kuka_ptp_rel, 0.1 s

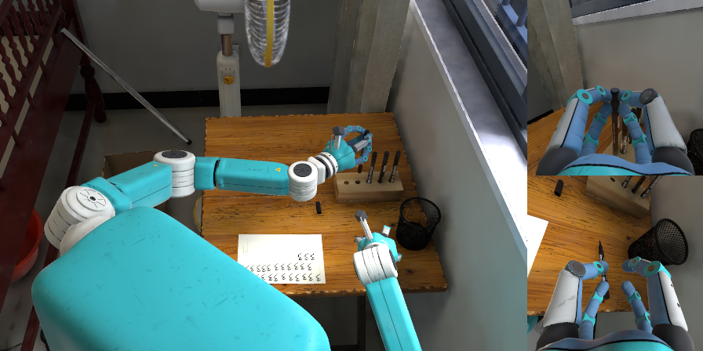R joints 36 21 -34 115 13 -82 132, 532 -92 758, 69 26 -67, 24 -96 -12, 30, tips 0 -21 123, 22 0 123, 0 22 123, -22 0 123. L joints 63 26 -58 81 -28 -51 -137, 708 69 873, 99 -16 0, -12 -70 71, 12, tips 0 13 122, 13 0 122, 0 -13 121, -13 0 121. Torso joints 296. Base. Camera -204 -346 1773, 53 43 -73, 62 -78 0

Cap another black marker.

R: PTP_REL {A1 0.04, A2 -0.05, A3 0.10, A4 -0.18, A5 0.23, A6 -0.02, A7 -0.06}
R: GRIP(29.8)
L: PTP_REL {A1 -0.02, A2 -0.01, A3 -0.01, A4 -0.06, A5 -0.05, A6 0.05, A7 0.05}
L: GRIP(0.0)
